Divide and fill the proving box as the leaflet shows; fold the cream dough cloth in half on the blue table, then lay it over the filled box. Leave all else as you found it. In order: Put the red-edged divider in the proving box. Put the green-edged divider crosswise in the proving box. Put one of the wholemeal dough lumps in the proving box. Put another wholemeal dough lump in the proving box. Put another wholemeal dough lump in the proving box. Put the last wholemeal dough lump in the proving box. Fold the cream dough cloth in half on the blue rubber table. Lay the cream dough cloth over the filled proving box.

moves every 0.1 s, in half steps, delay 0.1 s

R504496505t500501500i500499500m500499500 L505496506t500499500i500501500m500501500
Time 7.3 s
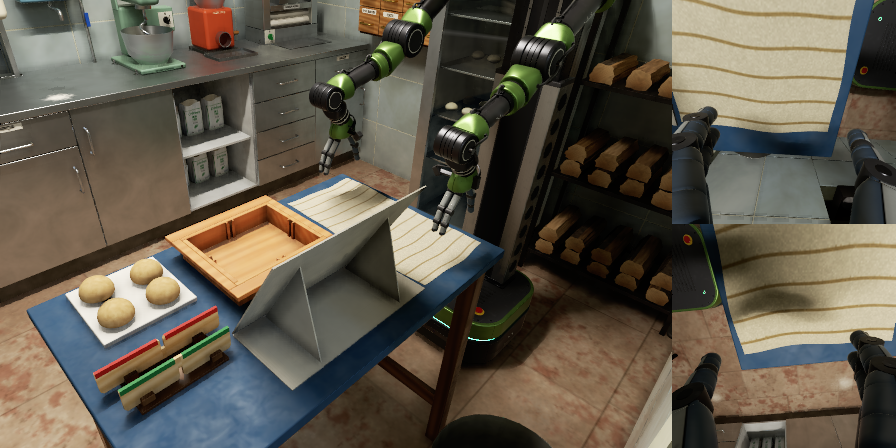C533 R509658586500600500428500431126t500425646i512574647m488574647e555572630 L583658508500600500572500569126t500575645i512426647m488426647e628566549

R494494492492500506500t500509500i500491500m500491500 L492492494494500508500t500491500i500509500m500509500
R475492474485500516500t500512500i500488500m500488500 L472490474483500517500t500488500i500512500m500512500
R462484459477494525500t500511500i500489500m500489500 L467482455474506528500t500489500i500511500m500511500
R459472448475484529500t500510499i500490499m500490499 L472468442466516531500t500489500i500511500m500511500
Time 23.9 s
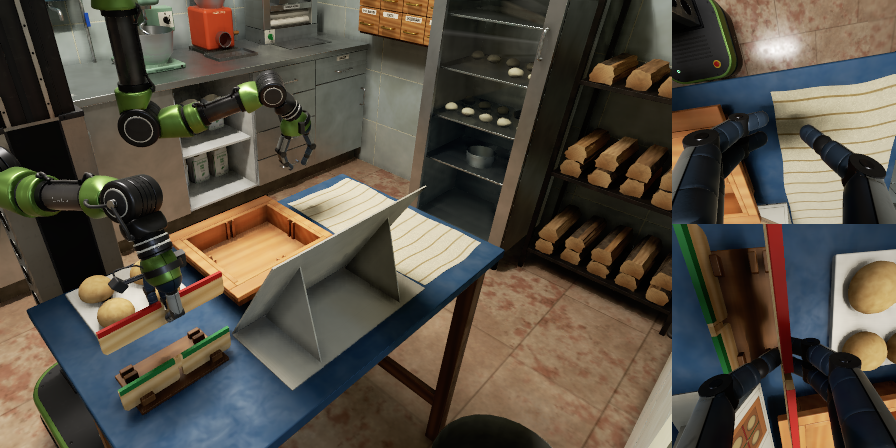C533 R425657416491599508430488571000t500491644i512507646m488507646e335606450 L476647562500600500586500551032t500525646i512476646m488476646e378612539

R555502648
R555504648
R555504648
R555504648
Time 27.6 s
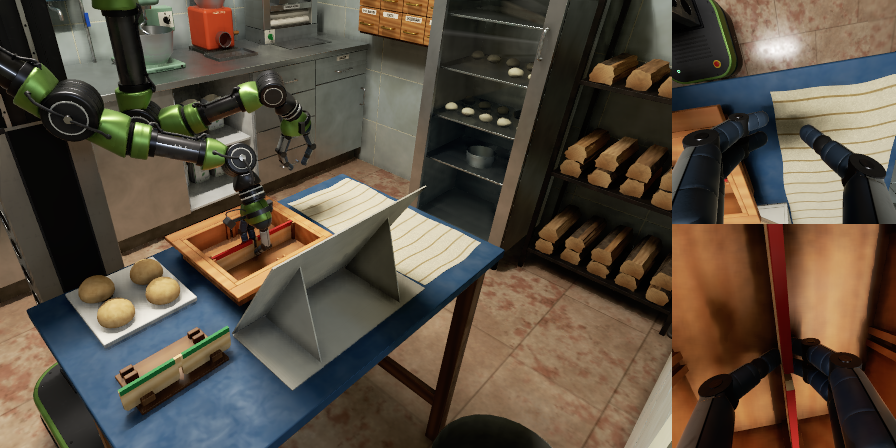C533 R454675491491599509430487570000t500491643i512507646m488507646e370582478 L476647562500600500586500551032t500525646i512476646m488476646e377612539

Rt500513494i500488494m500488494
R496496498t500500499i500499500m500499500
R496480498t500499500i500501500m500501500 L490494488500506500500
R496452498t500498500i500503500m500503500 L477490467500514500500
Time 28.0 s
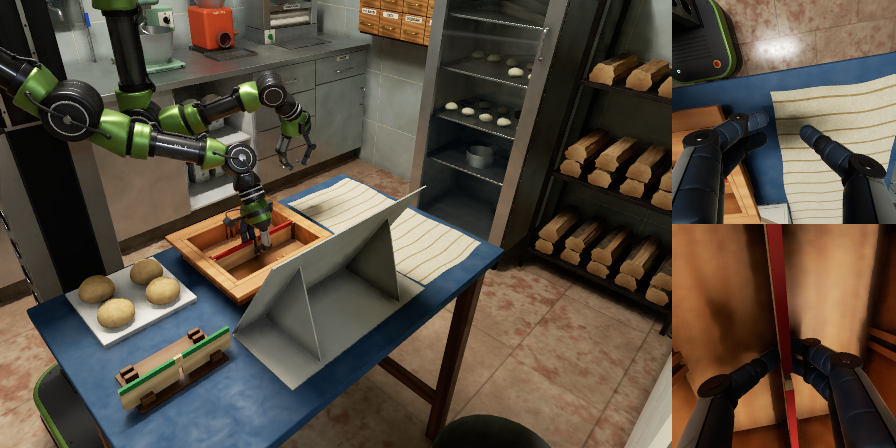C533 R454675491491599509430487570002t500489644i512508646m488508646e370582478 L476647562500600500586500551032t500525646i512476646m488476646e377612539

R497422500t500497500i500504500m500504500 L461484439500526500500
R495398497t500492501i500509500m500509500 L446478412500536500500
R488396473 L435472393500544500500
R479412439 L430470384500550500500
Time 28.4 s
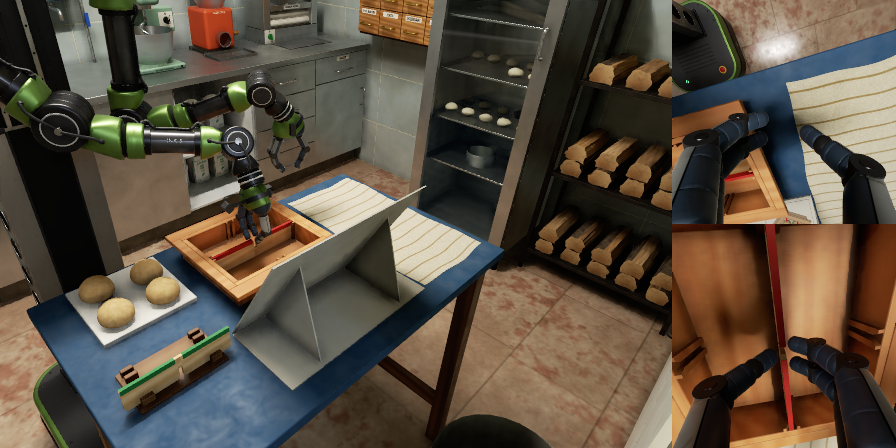C533 R454662491492599509430488570013t500484644i512514646m488514646e364588476 L470645551500600501593500538032t500525646i512476646m488476646e371611539

R471442401i500503500m500503500 L427470381497552500500
R465470375 L427472381497552500500
R460488361 L427472381498552501500
R458496355 L429470379498550501500
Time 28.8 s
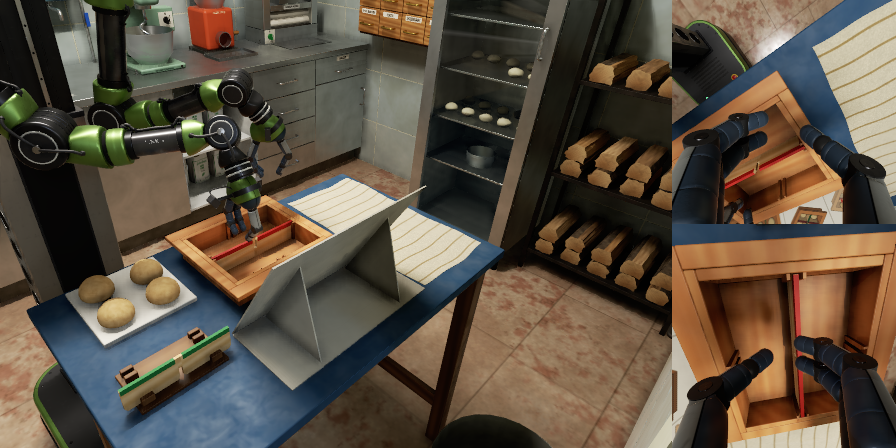C533 R450653475492599509430488570021t500480645i512519646m488518646e357594470 L458640532500600501600500509032t500525646i512476646m488476646e360609542

R458498355 L427470381498550501500
R458498355 L427470381497550500500
R458498355 L427470381497552500500
R459498356 L429470382498550501500
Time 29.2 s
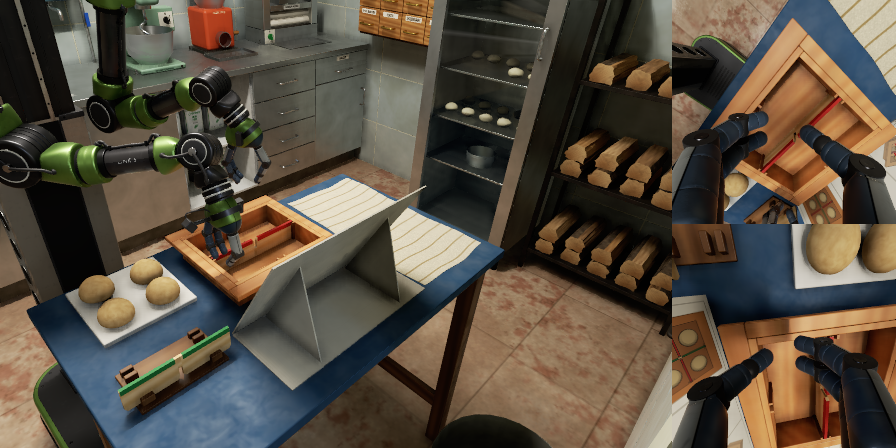C533 R443653451491599510430487570021t500480645i512519646m488519646e350600460 L447635512501600501598500480032t500525646i512476646m488476646e356608551

R459500356 L435474393498546501500
R458500355 L446478409498538501500
R459500353499500498500 L461484436498526501500
R459498353 L477490464498516501500
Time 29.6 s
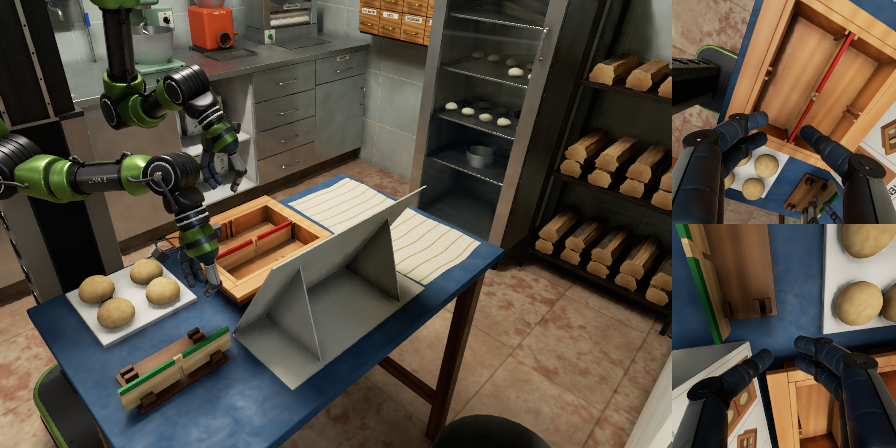C533 R437653426491599510430487570021t500480645i512519646m488519646e345602452 L437631495501600501590500456032t500525646i512476646m488476646e362608556

R459498356
R459498359
R462498372 L497500500498500501500
R469498392
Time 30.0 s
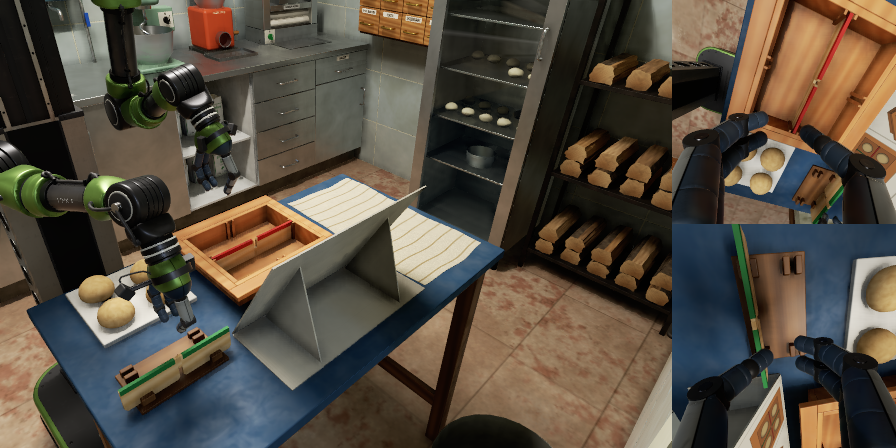C533 R430653402492599509430487570021t500480645i512519646m488519646e343602444 L435630491500600500588500452032t500525646i512476646m488476646e364609556

R478498424
R486498459
hold
R497498497
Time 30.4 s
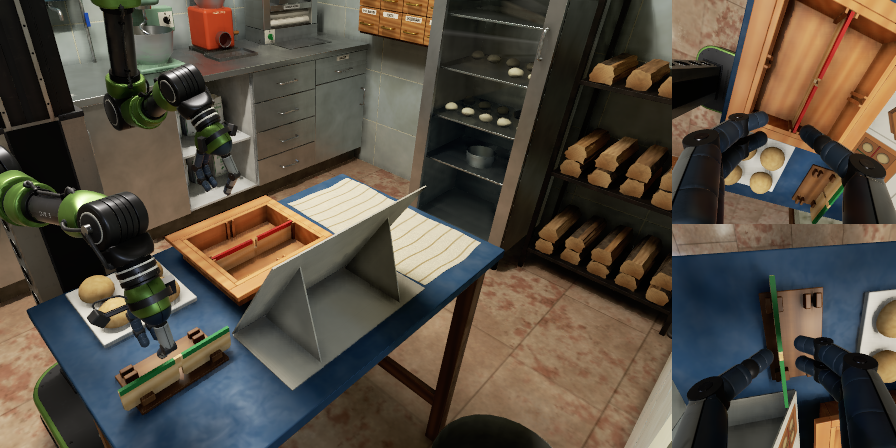C533 R427653390492599509430488570021t500480645i512519646m488519646e343600439 L435631491500600500588500452032t500525646i512476646m488476646e364609556

hold
hold
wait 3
R498498501
hold
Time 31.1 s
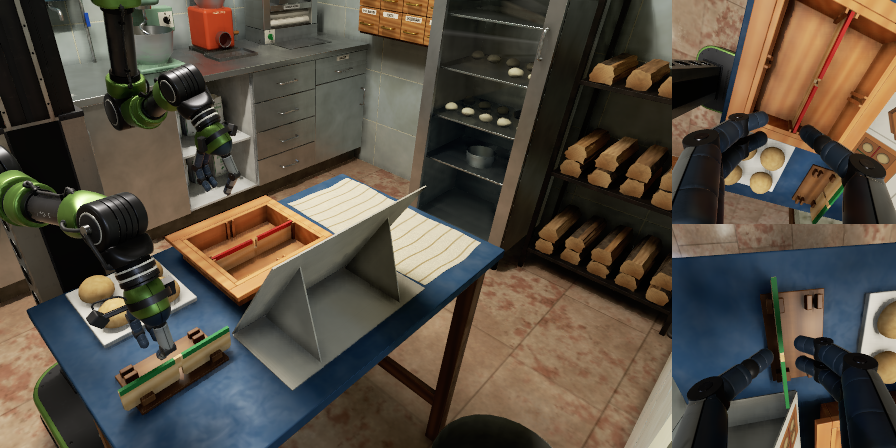C533 R427653390492599509430488570021t500480645i512519646m488519646e343600438 L435631491500600500588500452032t500525646i512476646m488476646e364609556

hold
R498524501
R498552501
R498582501
R498596501
R498592501
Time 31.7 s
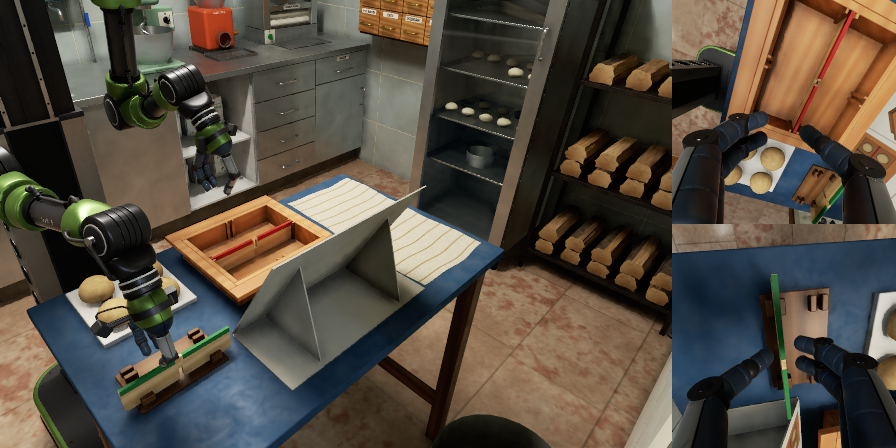C533 R427660390492599509430488570021t500480645i512519646m488519646e343600438 L435631491500600500588500452032t500525646i512476646m488476646e364609556

R497578503497500500500
R497550503
hold
hold
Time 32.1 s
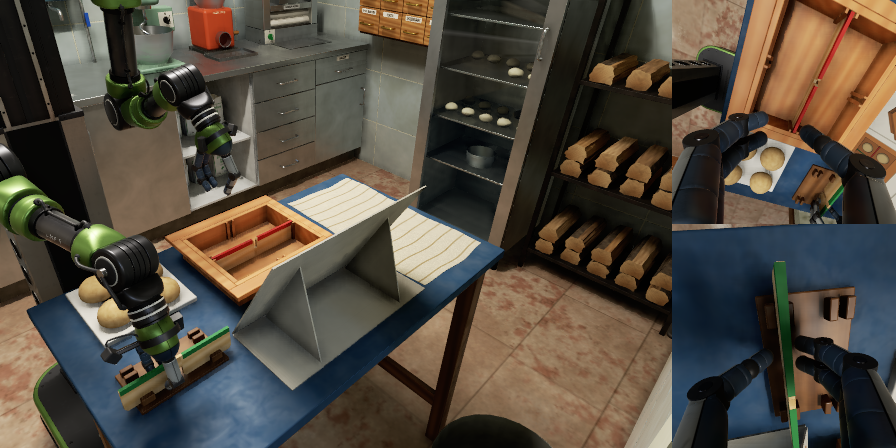C533 R427674390491599509430488570021t500480645i512519646m488519646e345599438 L435631491500600500588500452032t500525646i512476646m488476646e364609556

hold
hold
Rt500503500i500495500m500495500
hold
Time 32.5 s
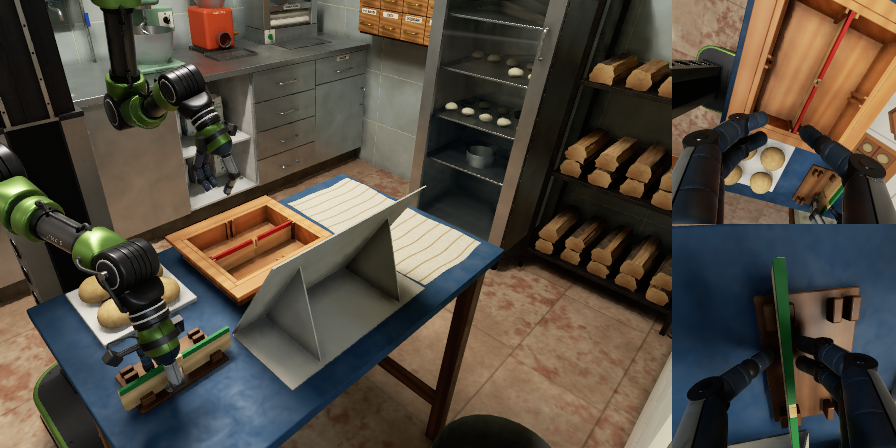C533 R427675390491599508430488570021t500480645i512519646m488519646e345599438 L435631491500600500588500452032t500525646i512476646m488476646e364609556

Rt500504500
Rt500504501i500495500m500495500
Ri500495500m500495500
Rt500504500i500495500m500495500
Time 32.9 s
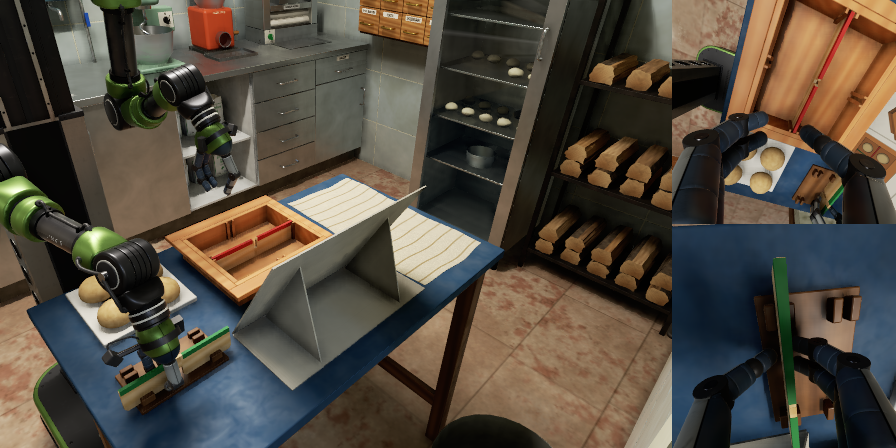C533 R427675390491599508430488570011t500485645i512513647m488513647e345599438 L435631491500600500588500452032t500525646i512476646m488476646e364609556

Rt500505500i500495500m500495500
Rt500505500i500495500m500495500
Rt500503500i500498500m500498500
Rt500510495i500492496m500491496
